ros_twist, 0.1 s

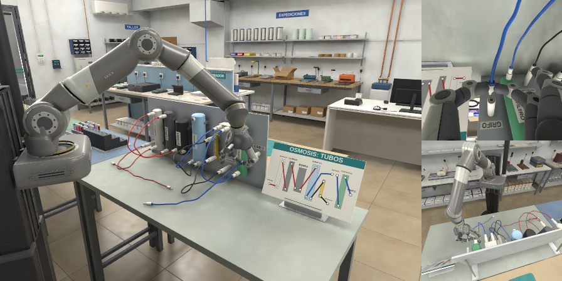R 768 27 178, 24 22 -94, -47 88 9, 7, tips 0 -17 158, 30 92 177, 0 13 160, -30 92 177. Base. Camera 224 -1013 670, 34 89 -31, 93 -36 -1

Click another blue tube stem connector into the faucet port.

twist: {linear: {x: 0.024, y: 0.013, z: 0.006}, angular: {x: 0.00, y: 0.00, z: 0.00}}
gripper: {position: 0.000}
thumb: {thumb_x: 0.000, thumb_y: -0.010, thumb_z: 0.000}
index: {index_x: 0.000, index_y: 0.031, index_z: -0.010}
middle: {middle_x: 0.000, middle_y: 0.010, middle_z: 0.010}
ring: {ring_x: 0.000, ring_y: 0.022, ring_z: -0.005}
cmd_vel: {linear: {x: 0.000, y: 0.000}, angular: {z: 0.00}}
